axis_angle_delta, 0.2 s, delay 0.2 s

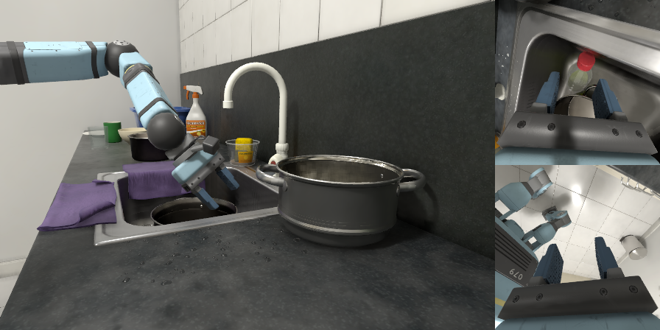R 432 26 512, 0 0 -100, 97 -24 0, 50. L 671 456 185, 62 19 -76, -44 -72 -54, 52. Camera 953 -129 395, -35 91 -22, 93 36 0

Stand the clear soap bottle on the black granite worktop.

right position: 0.0 0.0 0.0
left position: -0.4 -0.4 -1.2; rotation: 0.22 0.70 -0.68 7.2
